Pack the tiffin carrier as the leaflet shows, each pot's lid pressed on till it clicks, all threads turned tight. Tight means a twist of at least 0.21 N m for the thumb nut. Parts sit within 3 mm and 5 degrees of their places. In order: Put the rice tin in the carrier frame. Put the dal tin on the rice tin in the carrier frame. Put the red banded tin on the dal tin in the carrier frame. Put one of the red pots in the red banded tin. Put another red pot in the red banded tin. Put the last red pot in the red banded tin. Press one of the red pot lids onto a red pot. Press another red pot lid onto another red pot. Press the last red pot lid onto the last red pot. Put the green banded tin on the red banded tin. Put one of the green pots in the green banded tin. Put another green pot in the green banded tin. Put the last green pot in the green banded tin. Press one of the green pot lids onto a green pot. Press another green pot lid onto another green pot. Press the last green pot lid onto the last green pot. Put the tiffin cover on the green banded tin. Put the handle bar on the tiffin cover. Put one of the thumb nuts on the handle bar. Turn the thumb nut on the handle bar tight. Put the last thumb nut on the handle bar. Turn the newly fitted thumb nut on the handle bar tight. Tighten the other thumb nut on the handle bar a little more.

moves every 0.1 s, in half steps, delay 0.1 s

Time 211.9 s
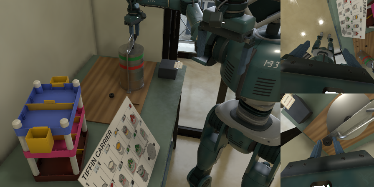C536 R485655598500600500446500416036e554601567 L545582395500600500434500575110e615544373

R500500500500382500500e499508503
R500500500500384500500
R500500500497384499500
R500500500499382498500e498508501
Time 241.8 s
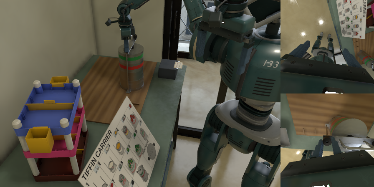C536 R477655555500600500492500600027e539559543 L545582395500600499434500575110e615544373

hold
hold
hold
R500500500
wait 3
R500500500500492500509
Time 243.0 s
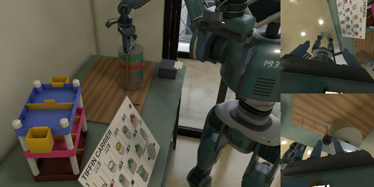C536 R477654555500600500449500586036e541561546 L545582395500600500434500575110e615544373

R499502498499376498500
R499502498499376498500
R500502500500378500500e517538529
R500502500502378499500
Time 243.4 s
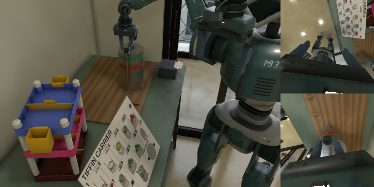C536 R477654555500600500401500514036e546568553 L545582395500600500434500575110e615544373

R500502500501376497500
R500500500501378497500
R500500500499378498500e511536521
R502502499499378498500
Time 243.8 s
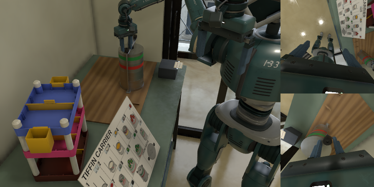C536 R476654555500600500426500432036e548575558 L545582395500600500434500575110e615544373

R500502500499376498500
R500502500499376498500
R500500500499378498500e506530512
R500500500499378498500
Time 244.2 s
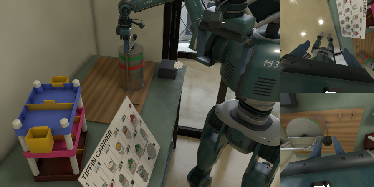C536 R477655555500600500507500400036e550582561 L545582395500600500434500575110e615544373

R500500500500376500500
R500500500500376500500
R500500500499378498500e503526510
R502500499499378498500
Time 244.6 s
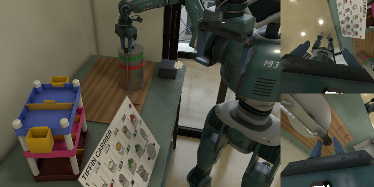C536 R477654555500600500582500442036e551587563 L545582395500600500434500575110e615544373

R500502500499376498500
R500502500499376498500
R499500498499378498500e501522506
R500500500500378500500
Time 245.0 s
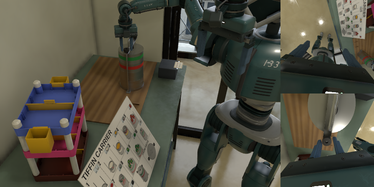C536 R477655555500600500596500527036e551591565 L545582395500600500434500575110e615544373

R500500500500376500500
R500500500499376498500e502516504
R500500500499378498500
R500500500500386500500
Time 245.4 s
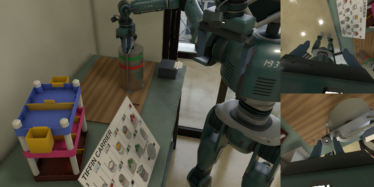C536 R477654555500600500540500592036e551595566 L545582395500600500434500575110e615544373

R500500500502426499500
R500500500500470500500
hold
hold
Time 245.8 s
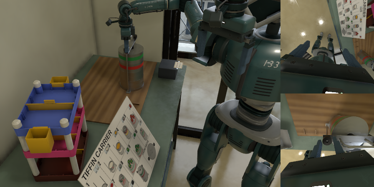C536 R477654555500600500496500600036e551596566 L545582395500600500434500575110e615544373

R500500500500550500489e500500500
R500500500500600500500
R500500500500622500500
R501500502503624501500e498486496
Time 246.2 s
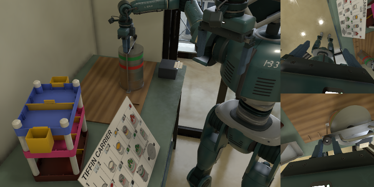C536 R477655554500600500540500592029e551596566 L545582395500600500434500575110e615544373

R501500502503624501500
R501500502501624502500
R502500504501624502500e500484496
R502500504501624502500
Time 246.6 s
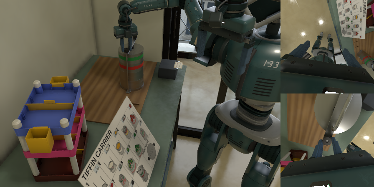C536 R476655554500600500596500526029e551592565 L545582395500600500434500575110e615544373

R502498504501624502500
R503498505500624500500
R505498504503622501500e499480494
R505498504503624501500
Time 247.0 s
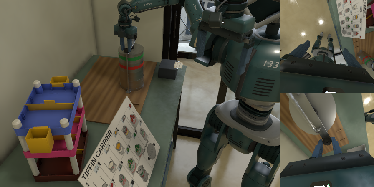C536 R476655554500600499581499442029e550588564 L545582395500600500434500575110e615545373

R504498503501624502500
R503498505501624502500
R504498503502622499500e497476490
R504498503502624499500
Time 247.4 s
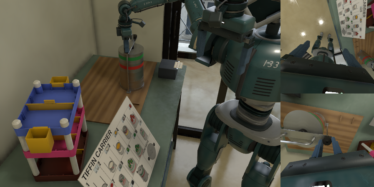C536 R476655554499600499506499400029e550583562 L545582395500600500434500575110e615544373

R504498503500624500500
R504496503501624502500
R503496501501624502500e494470483
R503496501501622502500
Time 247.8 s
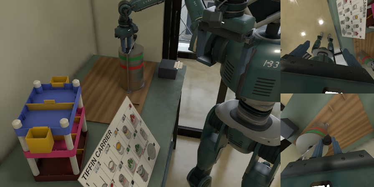C536 R476655555499600500426499433029e549578559 L545582395500600500434500575110e615544373

R501496502500622500500
R500496500501624502500e486466478
R500494500501624502500
R498494501501622502500
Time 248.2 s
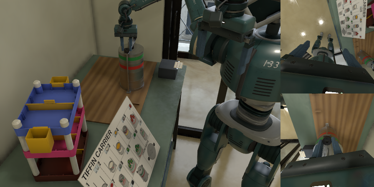C536 R477655555500600500401500515029e547571555 L545582395500600499434500575110e615544373

R498494501501622502500
R498494501501624502500e482466469
R498494501502624504500
R498492501502614504500
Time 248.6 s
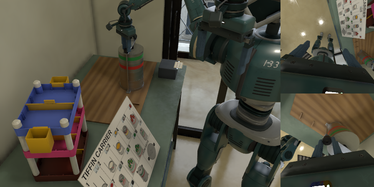C536 R477656555501600500449501586029e542564549 L545582395500600499434500575110e615544373

R500492500501574502500
hold
R501492502
hold
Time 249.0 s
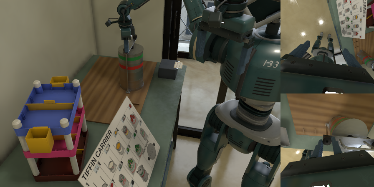C536 R477656554500600500491500600029e539560543 L545582395500600499434500575110e615544373

hold
R502498499500500500500
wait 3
R500500500
hold
hold
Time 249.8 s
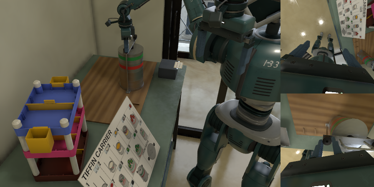C536 R476656554500600500491500600029e539560544 L545582395500600500434500575110e615544373

hold
R500500500500492500510
R501496502500450500507
R503494501502406499500
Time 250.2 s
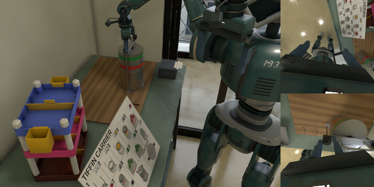C536 R476656555500600500485500599038e539560544 L545582395500600500434500575110e615544373

R503498501501384497500e527532535
R502502499501378497500
R499502498499376498500
R500500500499376498500
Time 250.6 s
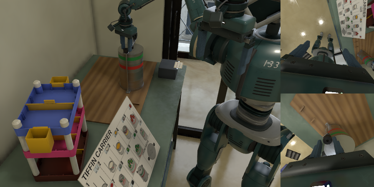C536 R477655555500600500417500555036e544566550 L545582395500600500434500575110e615545373

R500500500499378498500e516536530
R500502500501378497500
R500502500501378497500
R502502499499378498500e513534520
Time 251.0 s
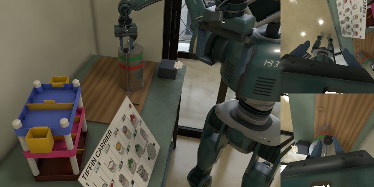C536 R477655555500600500405500470036e547573556 L545582395500600500434500575110e615544373

R502500499499378498500
R500500500500378500500
R500500500499376498500e507530514
R500502500499376498500
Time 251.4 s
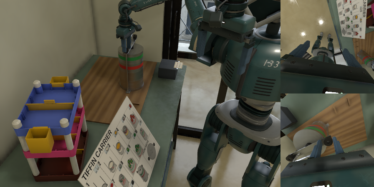C536 R477655555500600500463500407036e549579560 L545582395500600500434500575110e615544373

R500502500499378498500
R500500500500378500500e505526511
R500500500500376500500
R502500499499376498500
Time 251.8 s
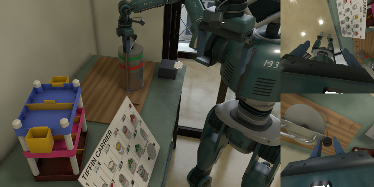C536 R477655555500600500549500413036e550585562 L545582395500600500434500575110e615544373

R500500500499378498500e502522508
R499500498499378498500
R499502498499376498500
R502502499499376498500e501522506
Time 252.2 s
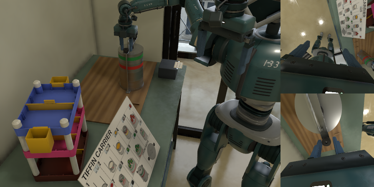C536 R477655555500600500599500483036e551590564 L545582395500600500434500575110e615544373

R500500500500376500500
R502500499499376498500
R502500499499378498500e500516504
R500500500499378498500
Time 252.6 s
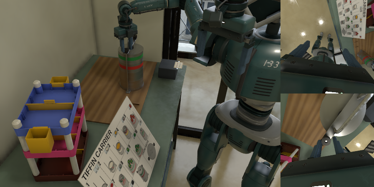C536 R477655555500600500575500566036e551593565 L545582395500600500434500575110e615544373

R500500500500376500500
R500500500500384500500e499516503
R500500500500426500500
hold
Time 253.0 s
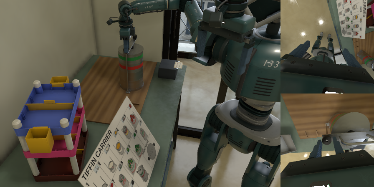C536 R477655555500600500502500600036e552596566 L545582395500600500434500575110e615544373

hold
hold
R500500500500548500490
R500500500500598500500
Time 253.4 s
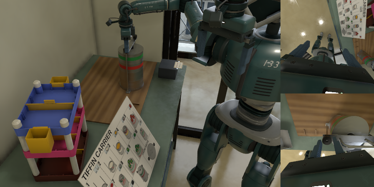C536 R477655555500600500500500600035e552597566 L545582395500600500434500575110e615544373

R500500500500622500500e496490497
R499500503503624501500
R500500504503622501500
R501500506501622502496
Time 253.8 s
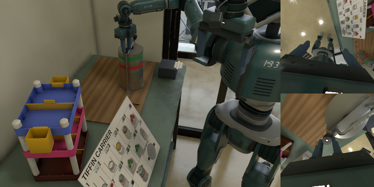C536 R476655554500600500575500566029e551595565 L545582395500600500434500575110e615544373

R501500506501624502500e501488497
R504500507503624501500
R504500507502624499500
R504500507502624499500
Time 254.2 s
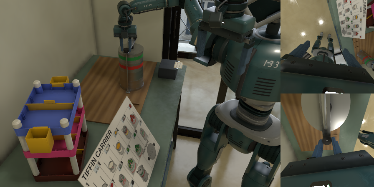C536 R476655554500600500599500484029e551591565 L545582395500600500434500575110e615544373

R503498510503624501500
R505498509503622501500e504480494
R504498507503624501500e501480493
R503498505503624501500e500476491
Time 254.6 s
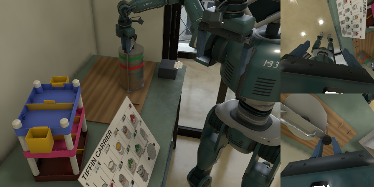C536 R476655554500600499551499414029e550587563 L545582395500600500434500575110e615544373

R503498505503622501500
R505498504503622501500
R505496504503624501500
R504496503502624499500e495472487
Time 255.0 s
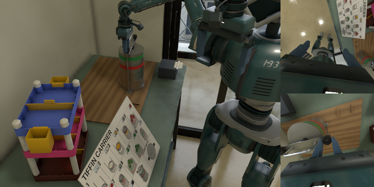C536 R476655555499600499465499406029e549581561 L545582395500600500434500575110e615544373

R503496501500622500500
R503496501501622502500
R500496500501622502500
R499494498501622502500e489468479
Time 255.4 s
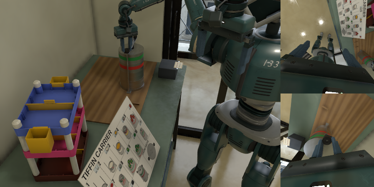C536 R477656555500600500405500468029e548575558 L545582395500600499434500575110e615544373

R497494499501622502500
R497494499499622503500
R497494499500622504500
R497494499502622504500e483466471
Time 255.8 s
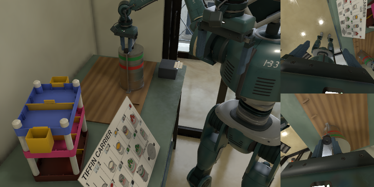C536 R477656555500600500415500552029e545568553 L545582395500600499434500575110e615544373

R497494499501622502500
R498492501499614503500
R499492503501574502500
R501492502501530502500
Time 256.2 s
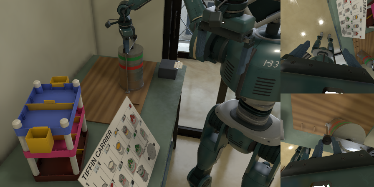C536 R476656554500600500481501598029e540562546 L545582395500600499434500575110e615544373

hold
hold
R501494502
R502498499500500500500
hold
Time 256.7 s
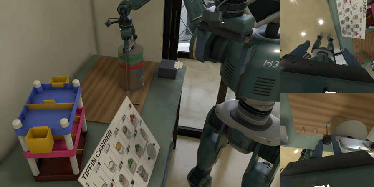C536 R476656555500600500486500599029e540560545 L545582395500600500434500575110e615544373

hold
R503498501
R500500500
hold
hold
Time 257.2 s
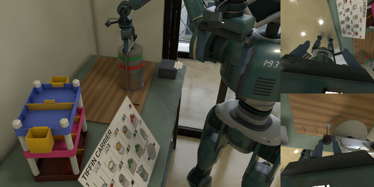C536 R476656554500600499487501599029e540561545 L545582395500600500434500575110e615544373

hold
R503498501500492500510
R503496501502452499507
R503496501501408497500
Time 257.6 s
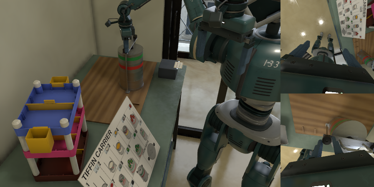C536 R476656555500600500481500598036e540561545 L545582395500600500434500575110e615544373

R500498500501384497500e523534536
R498500501501380497500
R500502500499380498500
R502502499499380498500
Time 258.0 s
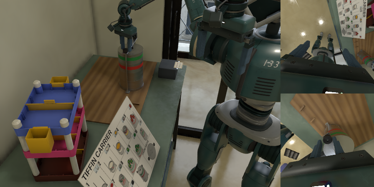C536 R476655555500600500415500553036e544566551 L545582395500600500434500575110e615544373

R502500499499380498500e516536528
R502500499501380497500
R502502499501380497500
R504502498499380498500
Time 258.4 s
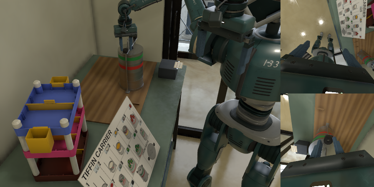C536 R476655555500600500405500469036e547573557 L545582395500600500434500575110e615544373

R504502498499380498500e512534519
R502502499499380498500
R502502499501380497500
R500500500501378497500
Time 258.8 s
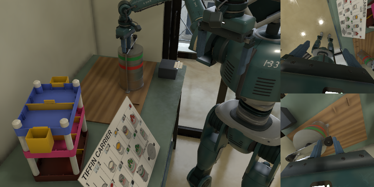C536 R476655555500600500462500408036e549580560 L545582395500600500434500575110e615544373

R500500500499378498500e506528512
R500500500497380499500
R500500500500380500500
R500500500500380500500
